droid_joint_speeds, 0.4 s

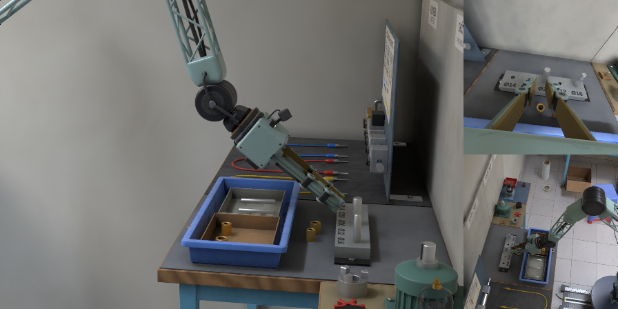R joints 1 49 113 0 -33 0, 1002 -23 84, 78 -2 -63, -3 -100 0, 27. Torso joints 162. Camera 974 -1686 609, -11 96 -25, 99 12 1

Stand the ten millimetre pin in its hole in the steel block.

[-0.06, -0.18, -0.22, -0.15, 1.14, 0.21, 0.88, 0.000]
